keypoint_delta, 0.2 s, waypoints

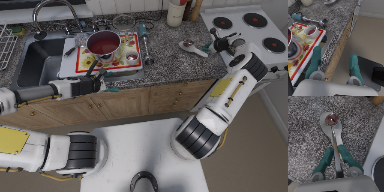R 388 635 657, -31 75 58, 60 -31 73, 12. L -150 567 358, 62 60 50, 36 35 -86, 72. Camera 733, 0 89 45, 100 0 0

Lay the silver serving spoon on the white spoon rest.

R503527507522505507505510490 L501500500499500500499500500
